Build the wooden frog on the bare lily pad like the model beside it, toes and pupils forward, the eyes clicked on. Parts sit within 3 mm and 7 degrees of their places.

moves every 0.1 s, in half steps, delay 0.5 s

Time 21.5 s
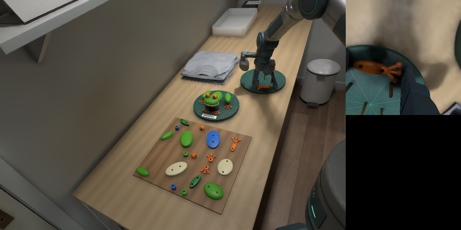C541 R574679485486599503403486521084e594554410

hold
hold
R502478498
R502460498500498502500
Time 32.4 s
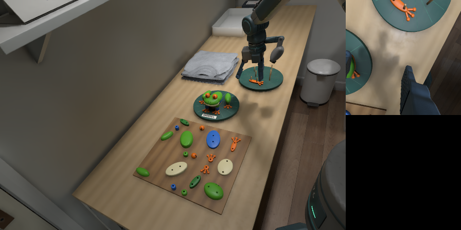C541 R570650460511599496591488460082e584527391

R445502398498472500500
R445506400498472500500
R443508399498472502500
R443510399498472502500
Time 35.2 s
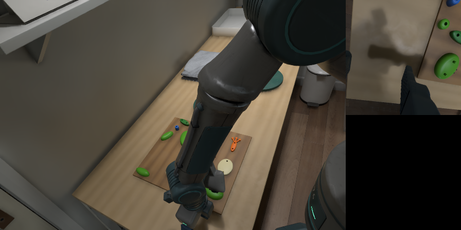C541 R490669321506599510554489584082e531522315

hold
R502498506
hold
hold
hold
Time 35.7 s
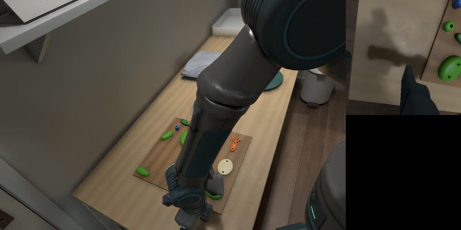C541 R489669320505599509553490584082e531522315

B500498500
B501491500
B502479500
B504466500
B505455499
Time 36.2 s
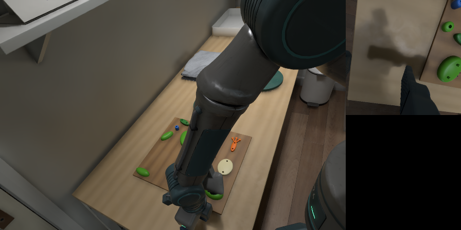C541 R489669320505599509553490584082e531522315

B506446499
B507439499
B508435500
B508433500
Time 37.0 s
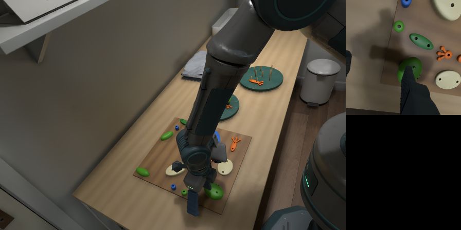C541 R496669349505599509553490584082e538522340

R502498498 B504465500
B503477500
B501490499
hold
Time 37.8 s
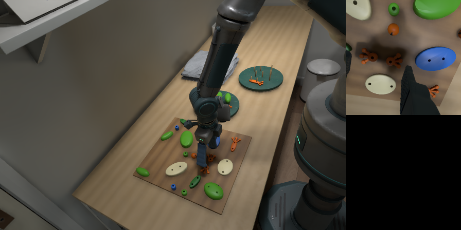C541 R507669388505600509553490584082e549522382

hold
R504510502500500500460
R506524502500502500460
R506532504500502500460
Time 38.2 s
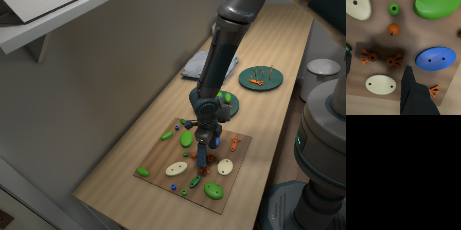C541 R507669388505599509553490584082e549522382

R504532504500502500500
R504532502
R504530500
R504526500500500500465
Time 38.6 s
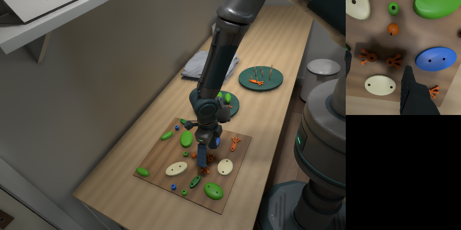C541 R507671388505599509554490584082e548523382

R502520502
R502512502
hold
hold
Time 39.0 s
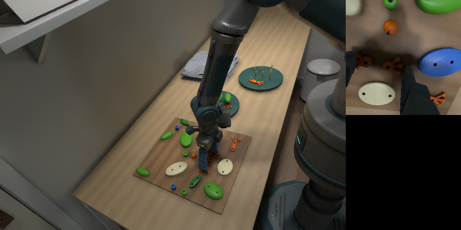C541 R507678388506599509555489583066e544528383

hold
hold
R502502502500500500491
hold
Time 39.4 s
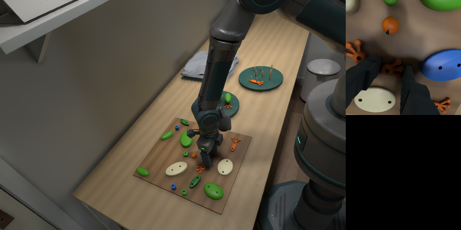C541 R507682388505599509554490583041e541531383

hold
R504500502
hold
R504500502502500498495
hold
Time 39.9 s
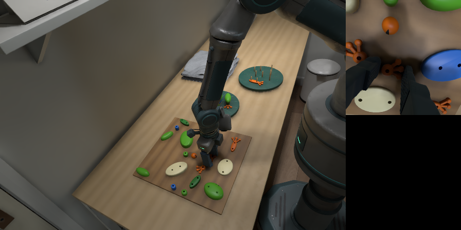C541 R507682388505600508555491583041e542531383

hold
R504480502
R506460508502502500500
R513436523500514500500
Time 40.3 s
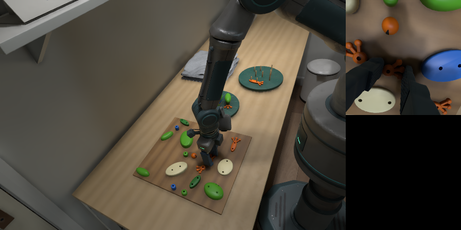C541 R507682388505600508555491583035e542531383

R524426545500526500500
R535428568500532500500
R544440580500536500500
R548446586500536498500
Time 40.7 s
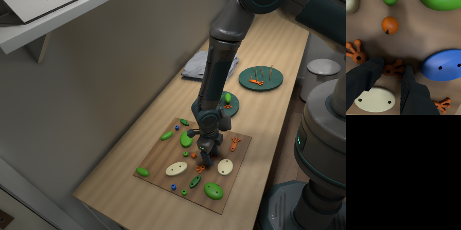C541 R507682388505599508555490583035e542530383

R550450588500536498500
R552452588502536498500
R552454588502538500500
R556458587502536500500
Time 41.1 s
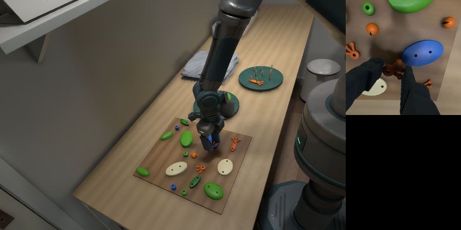C541 R511667397506599508567490574035e551520388

R558466587502536500500
R562476587502536498500
R564484587502536498500
R568492587502536498500
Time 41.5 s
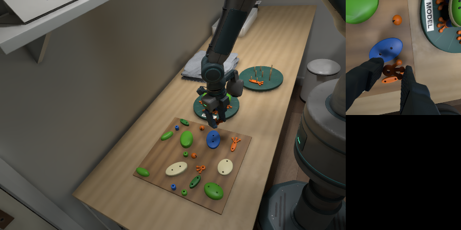C541 R521657415508600505584490554035e563512399

R572496585502536500500
R576498581502536500500
R578498578502536498500
R580500574502536498500
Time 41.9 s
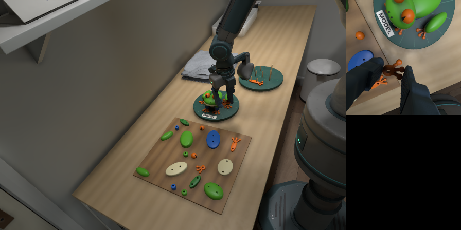C541 R533650433509600503595490530035e573507408

R581504572502536498500
R583506570502536500500
R585508568502536498500
R587512566502536498500
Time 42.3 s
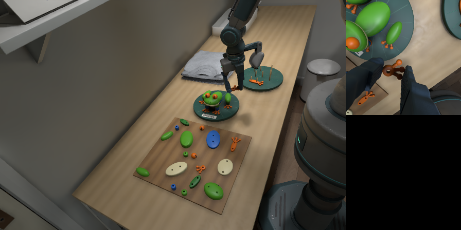C541 R548649451509600500599491504035e581506418

R589514564502536498500
R589516562502536500500
R589520558502536498500
R587522556502534498500
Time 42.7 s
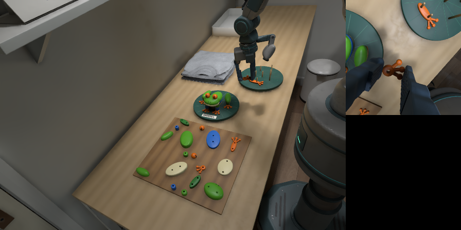C541 R565650466509600497597490478035e590506427

R578524548502532498500
R558522537502524498500
R537520522502516498500
R518512509
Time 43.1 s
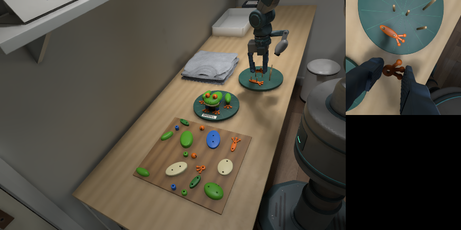C541 R583653480508600495588490453035e599509437

R508504502500504500500
hold
R502498498500500500500
hold
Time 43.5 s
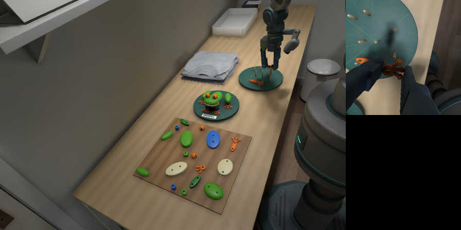C541 R599658490507599493575490435035e607514446

R500498498
hold
hold
R500498496
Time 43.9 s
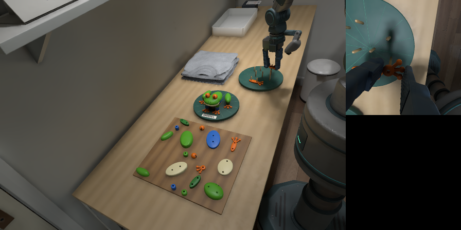C541 R601660492508599493572490431035e608515448

R500498494
hold
hold
hold
R502498498
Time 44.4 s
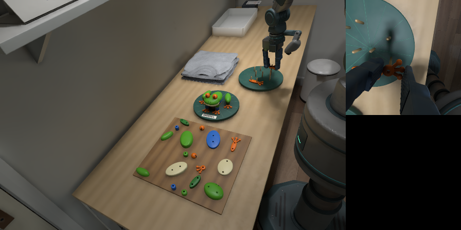C541 R601660492508599493572490432035e608515448

R504504498
R504508498
R502508498
R502508498
R502510498502502502500
R502510498
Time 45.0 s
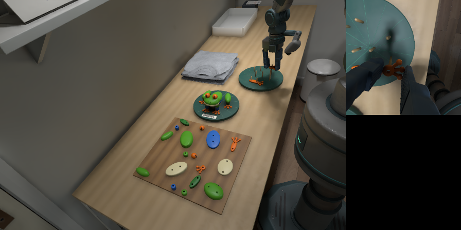C541 R601660492508599493572490432035e608515448

R500508496
R500508498
R502508498
R502508498
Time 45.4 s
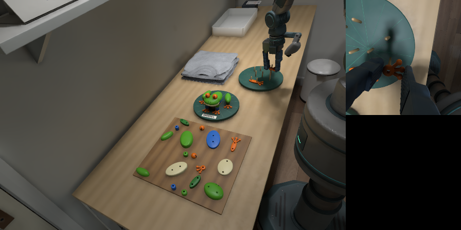C541 R602663492508599493572490432035e608517450

R502510498
R500510498
R500510498
R502508496
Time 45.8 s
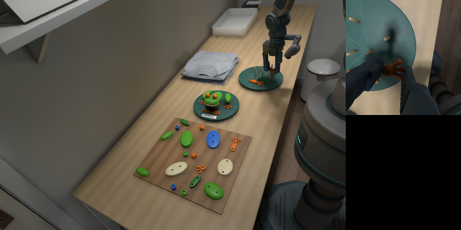C541 R601665492507600494572491431035e608518451

R502508496
R502508498
R502510498
R502510498
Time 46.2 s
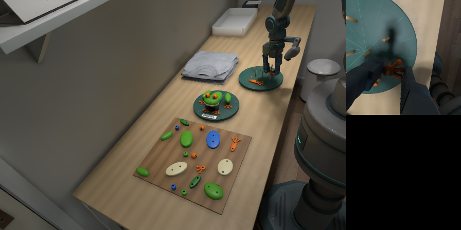C541 R601668492507600494572491431035e607520453

R500508496
R500508496
R502508498
R502508498
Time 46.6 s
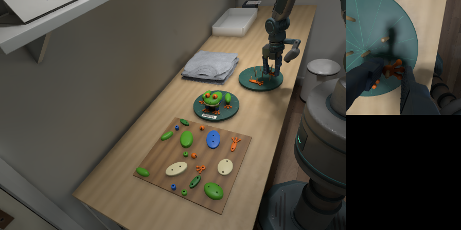C541 R602670492507600494572491431035e607521454

R502510498
R502510498
R502508498
R502508498
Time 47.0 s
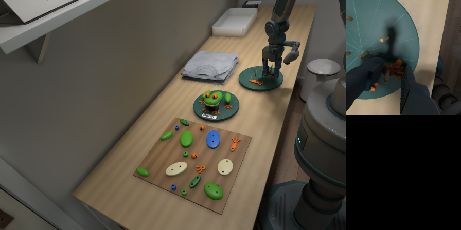C541 R601672491507600494572491431035e607523456

R500508496
R500510496
R502510498
R502510498
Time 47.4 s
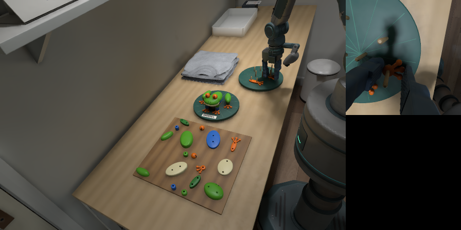C541 R602675492507600494572490431035e606524457

R502508498
R502506498
hold
hold
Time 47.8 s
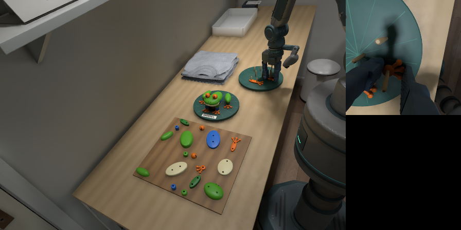C541 R601677492507600494572491431035e606526458

hold
R502498496500500500510
R502498496500500500505
hold
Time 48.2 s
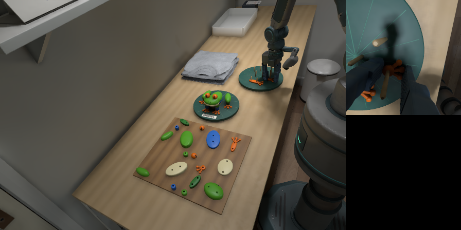C541 R602679492507600494572491431035e606528460

hold
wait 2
R500498498
hold
hold
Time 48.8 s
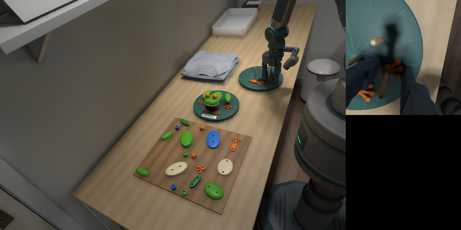C541 R602679491507600494572491431040e606528460

hold
R504494496
R504476496
R502452496500502500500
R498426496500510500500
R492412492500518500500
R471418479500528500500
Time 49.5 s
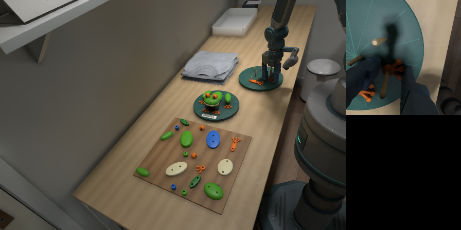C541 R602679492507600494572491431040e606528460

R446436462500536500500
R428458449498540500500
R421474444498540500500
R419482444500540500500
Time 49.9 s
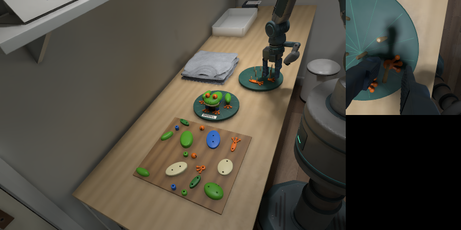C541 R602670491507600494570491429040e607521455

R419482442500540500500
R419482440498540500500
R419482440498540502500
R421484438500540502500
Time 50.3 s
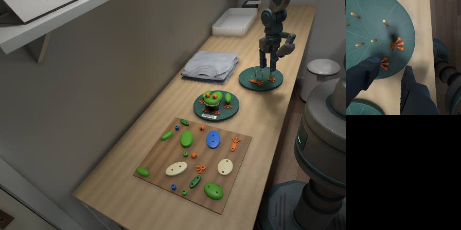C541 R592657485505600492551491414040e604512443

R423486438500540502500
R421490436500540502500
R421492436498540502500
R423494432498540502500
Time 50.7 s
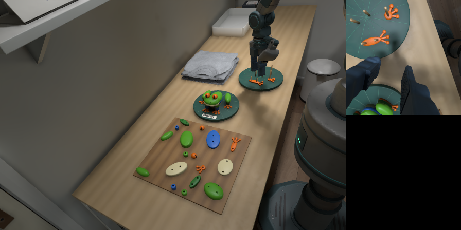C541 R575653473504600491524490403040e596509435

R427494431500540502500
R429496429500540502500
R429498427498540502500
R429498427498540502500
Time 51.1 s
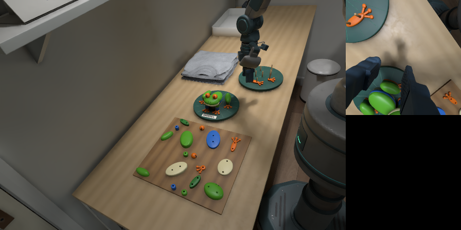C541 R560651462501600491499491400040e589506427

R430498425500540502500
R432500425500540502500
R434502423500540502500
R436502423498540502500
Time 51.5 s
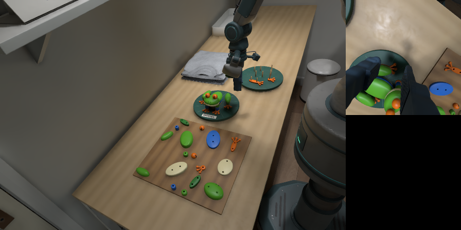C541 R542650446498600491467491406040e582506419

R436504421498540502500
R438510421500540502500
R442518421500540502500
R444524421500540502500
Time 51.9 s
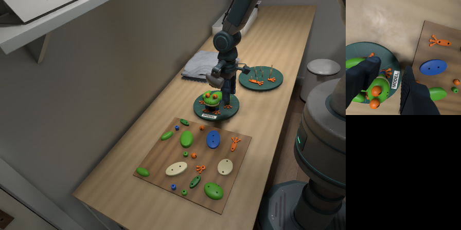C541 R528650431495600492442491419040e575506411

R446528422500540502500
R448530422498540502500
R450532422498540502500
R450532422500540502500
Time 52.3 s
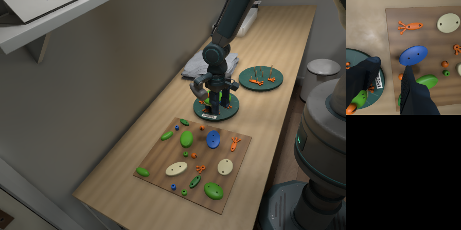C541 R514651415493600494421490440040e568508402

R450532420500538502500
R454532424498538502500
R459532430498536502500
R470526449500528500500
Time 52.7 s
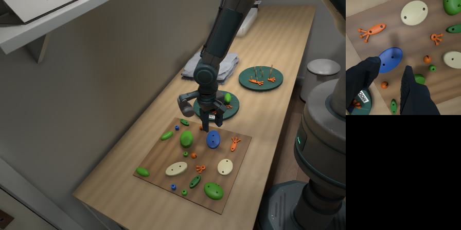C541 R503657399491600497407490465040e559513393

R483520469500520500500
R493510486
R498502494498504502500
hold
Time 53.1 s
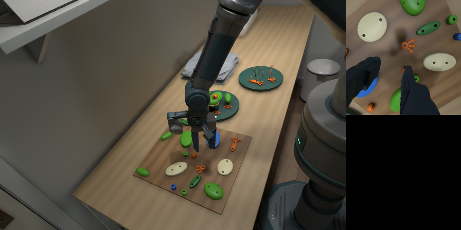C541 R492664382490599499401490492040e550521383

hold
R504498502
hold
hold
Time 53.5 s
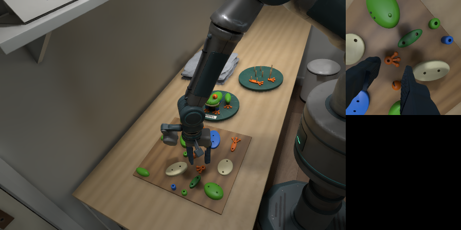C541 R487669374490600501401490508040e546526377

hold
hold
R504496504
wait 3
R502510500500496500503
R504524500500494500500
